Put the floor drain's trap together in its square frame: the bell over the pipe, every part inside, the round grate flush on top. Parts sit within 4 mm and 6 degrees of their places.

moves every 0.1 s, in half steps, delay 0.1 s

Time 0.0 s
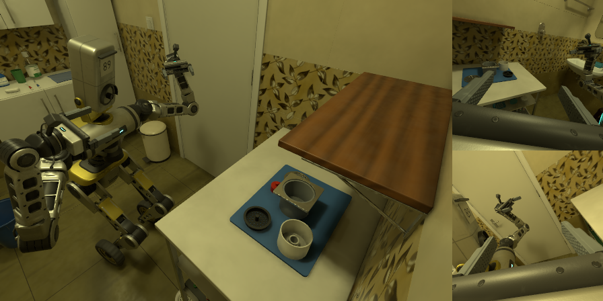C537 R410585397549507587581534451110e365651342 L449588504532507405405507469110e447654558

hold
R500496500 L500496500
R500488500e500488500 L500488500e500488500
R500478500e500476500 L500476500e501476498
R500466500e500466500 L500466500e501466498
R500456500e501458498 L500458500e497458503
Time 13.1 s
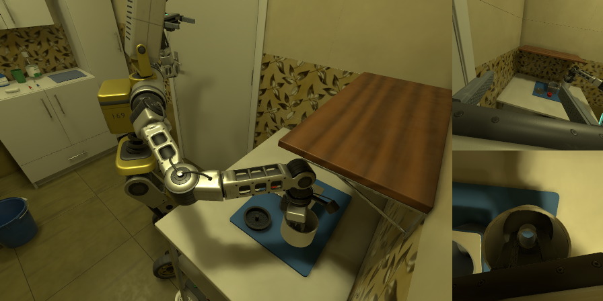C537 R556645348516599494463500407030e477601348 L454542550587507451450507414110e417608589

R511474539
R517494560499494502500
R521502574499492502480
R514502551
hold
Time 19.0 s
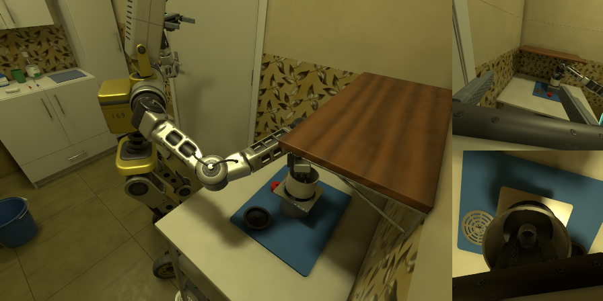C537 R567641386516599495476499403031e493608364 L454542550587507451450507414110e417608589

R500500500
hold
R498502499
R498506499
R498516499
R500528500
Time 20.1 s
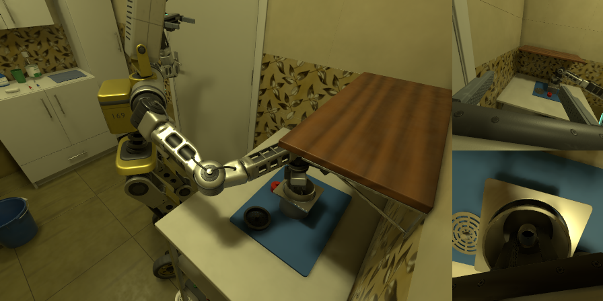C537 R567658385516599496476500403031e491613363 L454542550587507451450507414110e417608589

R500544500
R499526502
R499514502500500500510
hold
hold
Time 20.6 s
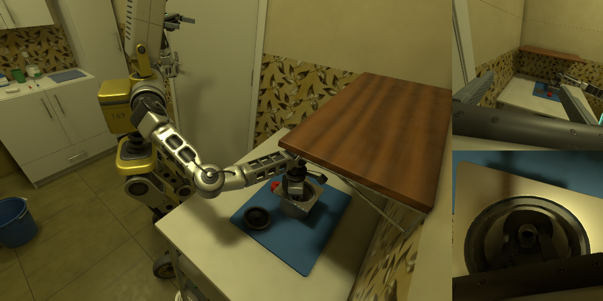C537 R567665386516599496476500403041e490615364 L454542550587507451450507414110e417608589

hold
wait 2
R501482498
R501462498
R500438500
R499422504501500498500
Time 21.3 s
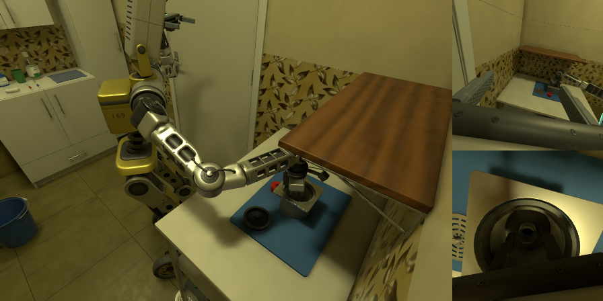C537 R567658386516599496476500403041e491613363 L454542550587507451450507414110e417608589

R491422513500506494500
R482436527496510489500
R469458545492514485500
R458480561492516482495
R453496570493518481500
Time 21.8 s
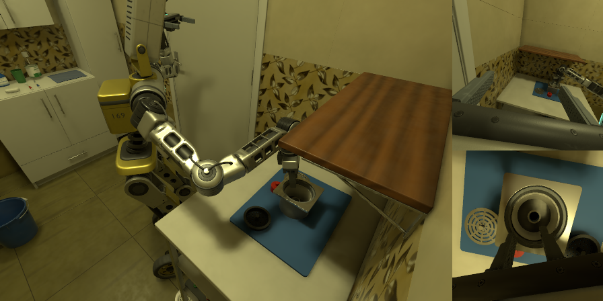C537 R560643395527596489466499406036e489610360 L454542550587507451450507414110e417608589

R453506570493518481500
R462522560494516482500
R473538543496514486500
R486542522496510489500
R496536507497508492500
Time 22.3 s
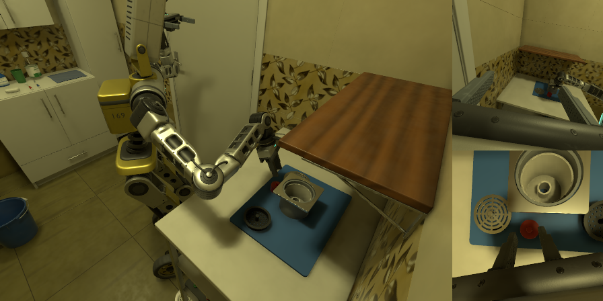C537 R551649409539589479453500412036e489616363 L454542550587507451450507414110e417608589

R499520502
hold
hold
R507518495
R512534492
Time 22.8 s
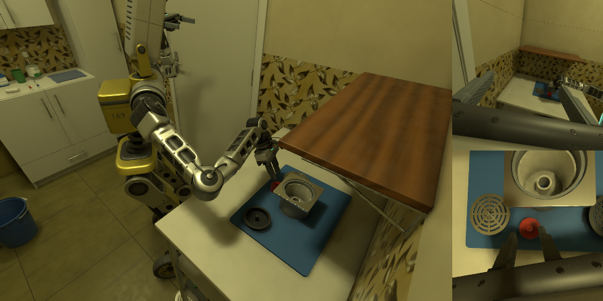C537 R552653409540589478451500413036e488618363 L454542551587507451450507414110e417608589

R509536492
R508528494
R508526494
R505522497
R503512500
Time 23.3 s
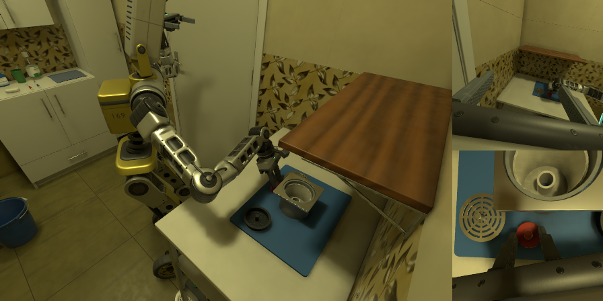C537 R554661407540589478452500413036e487620363 L454542550587507451450507414110e417608589

hold
hold
R500500500500500500464
hold
hold
hold
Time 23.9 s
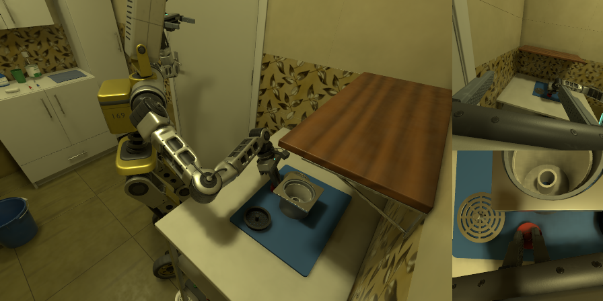C537 R554662407540589478452500413013e487620363 L454542550587507451450507414110e417608589

hold
hold
R497478500500498500500
R495452503500496500500
R491426508500490500500
R485410511500484500500
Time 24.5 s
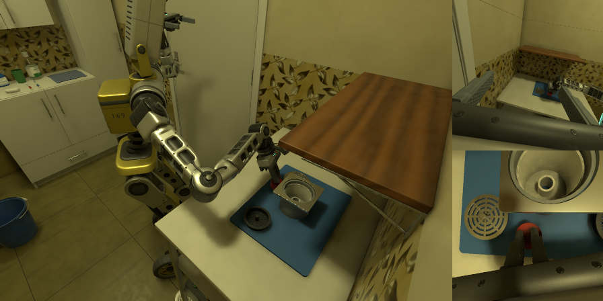C537 R553652408541589480455500411013e488617362 L454542550587507451450507414110e417608589

R486404507500482500500
R493412496500484500500
R508436478500484500500
R528462455500486500500
R548488435500484500500
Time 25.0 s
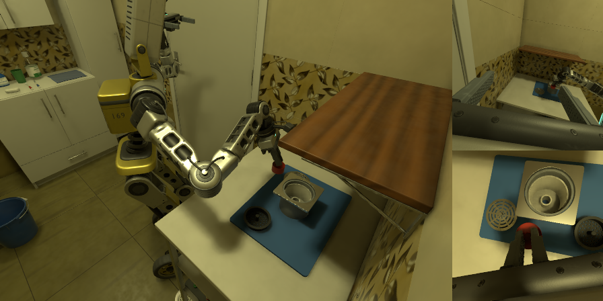C537 R554633404544589486469500405013e488609358 L454542551587507451450507414110e417608589

R557508425500482500500
R554516428500484500500
R545516438500486500500
R531512458498490499500
R518506476500494497500
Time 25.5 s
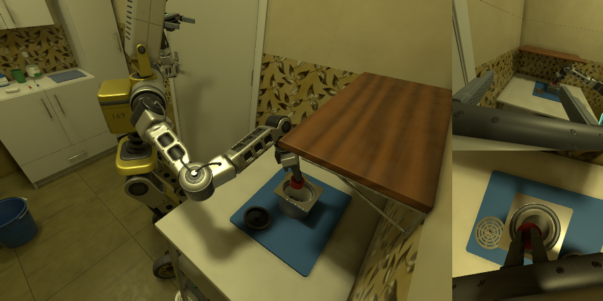C537 R566636387545589492483500401013e483606353 L454542550587507451450507414110e417608589

R508502491
R503500497500500500500
hold
hold
R498500509
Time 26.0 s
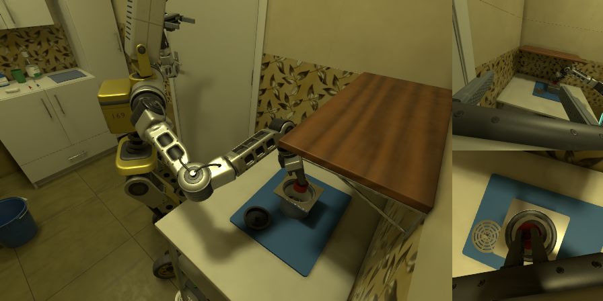C537 R568636385546589493484500401013e483606353 L454542550587507451450507414110e417608589

R496502517
R495514515
R498530506
R499550502
R500566500
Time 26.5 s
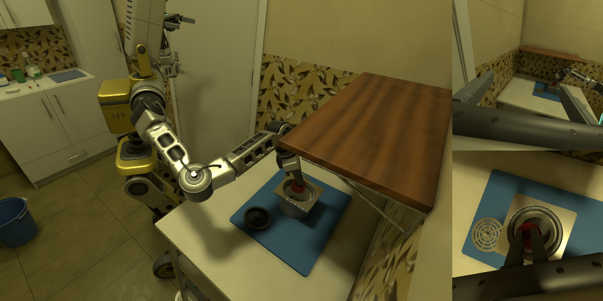C537 R567642388546589493484500401013e482608353 L454542550587507451450507414110e417608589

R500568500
R500560500
R500546500
R497538500
R497544497
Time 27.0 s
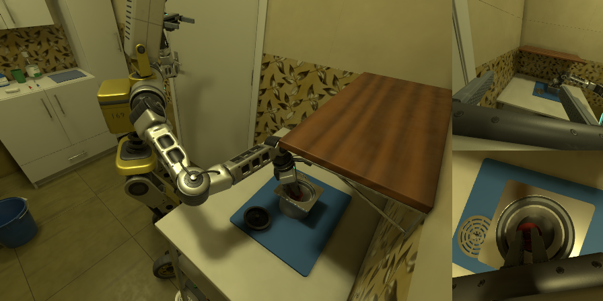C537 R567653388548587493484500401013e481611353 L454542551587507451450507414110e417608589

R497544495501500508513
R497544495501500508500
R497544492
hold
hold
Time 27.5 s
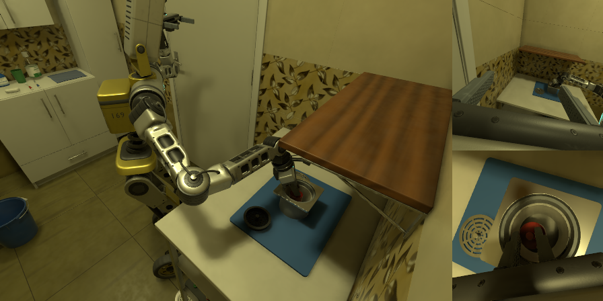C537 R567653390549587493485501401025e481611354 L454542551587507451450507413110e417608589

hold
R499528489
R501518490501502508475
R499516492
R500516494
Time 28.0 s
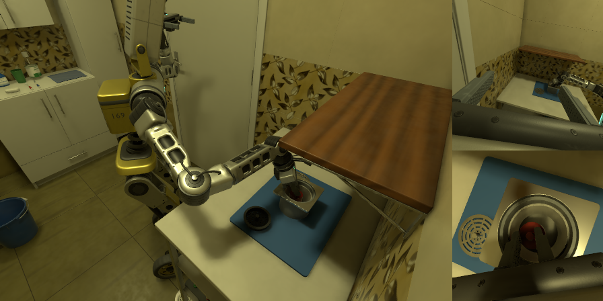C537 R567653389547588493484500401014e481611354 L454542551587507451450507414110e417608589

R501514496
R501512496
R501500493
R501488490
R500484487
R500484484
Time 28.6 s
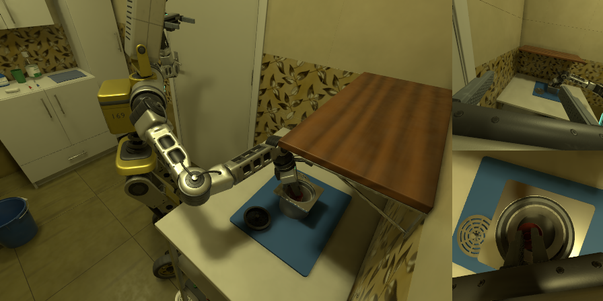C537 R567652387546589493484500401013e481610353 L454542550587507451450507414110e417608589

R500488487
hold
hold
hold
R499508502
R499516502
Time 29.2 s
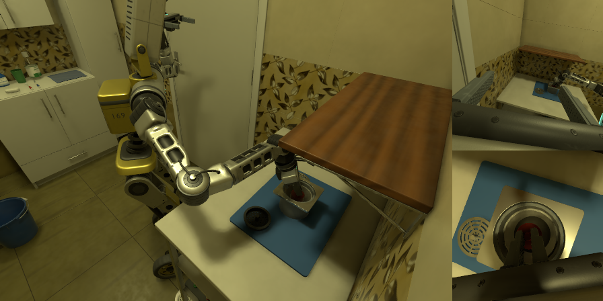C537 R567650385546589493484500401013e481609353 L454542550587507451450507414110e417608590

R499526502
R500528500
R500528500
R500522500
R502514501
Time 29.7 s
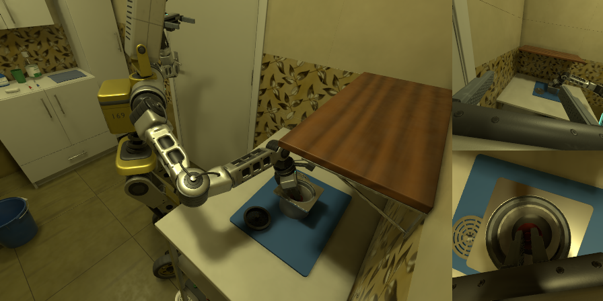C537 R567657386545589493484500401013e480611353 L454542550587507451450507414110e417608590

R500510500500500500513
hold
hold
hold
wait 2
R500480500
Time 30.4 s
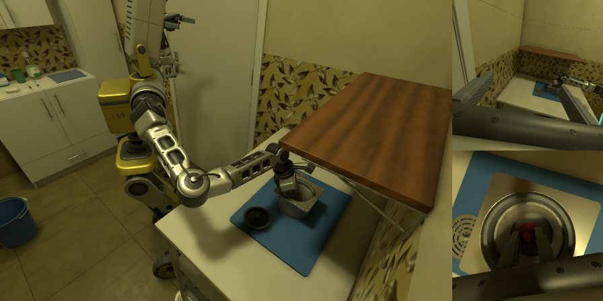C537 R567658386546589493484501401026e480612353 L454542550587507451450507414110e417608589

R496458499
R482438493500502500500
R465426488498506499500
R442432479498508499500
R423452470500510500504
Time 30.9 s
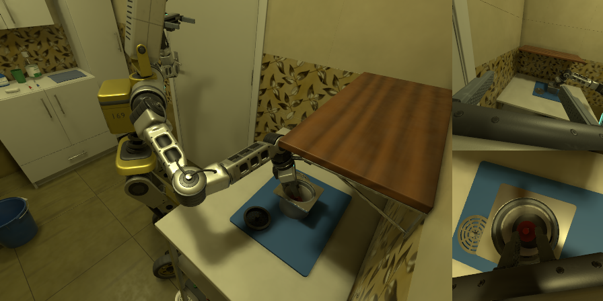C537 R562644384546588491481500402026e475603347 L454542550587507451450507414110e417608589

R412482467500512500500
R410508467500512500505
R413536470500512500500
R420556471500514497500
R434562475501512498500
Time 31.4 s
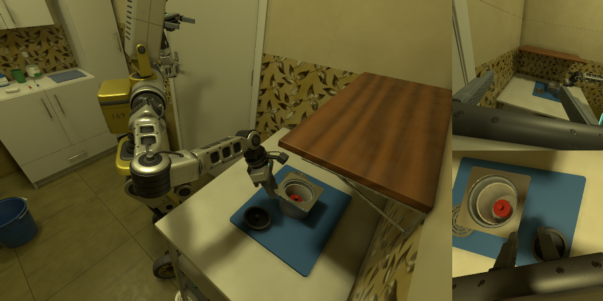C537 R538645375546588485470500405034e457580339 L454542550587507451450507414110e417608589

R449558483500508500500
R465544488500506500500
R478528492500504500500
R491512495
hold
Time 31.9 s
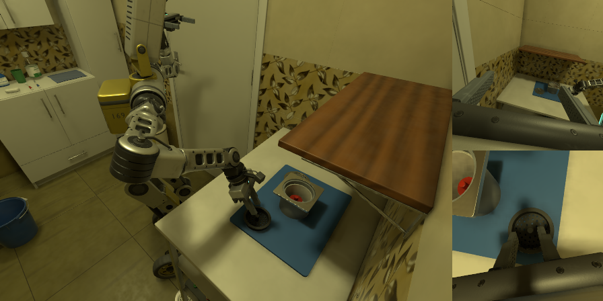C537 R528657371546587483464500407034e454575339 L454542550587507451450507414110e417608589

hold
R500500500
R500504500
R505518497
R511534496
R511538496
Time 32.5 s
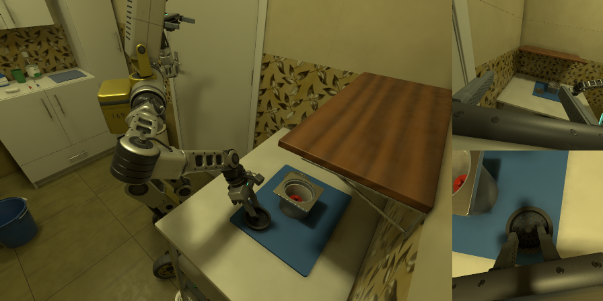C537 R528659371546587483464500407034e456578339 L454542551587507451450507414110e417608589

R508532497
R507526495
R505522497
R503514500
R502504501
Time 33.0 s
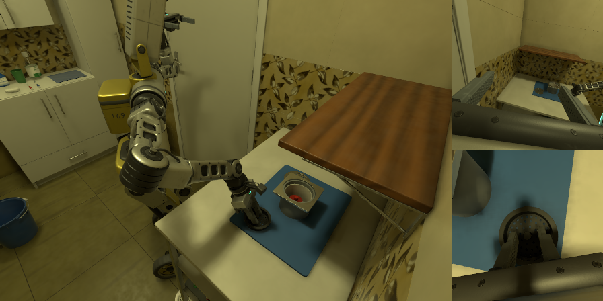C537 R530667370546587483464500407034e458583339 L454542550587507451450507414110e417608589

hold
R500498500500502500466
R500500500
R500500500500500500500
hold
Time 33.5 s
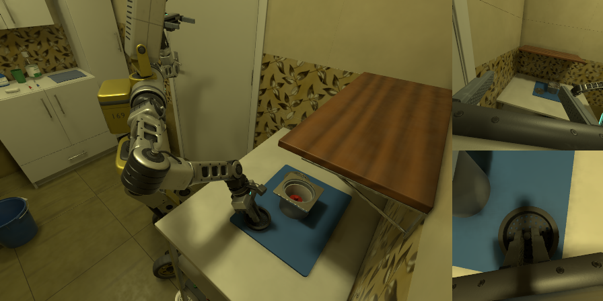C537 R530667370545587482463500407012e458583339 L454542550587507451450507414110e417608589

hold
hold
R500482500
R500458500500498500500
R503430500500496500500
R504410501500494500500
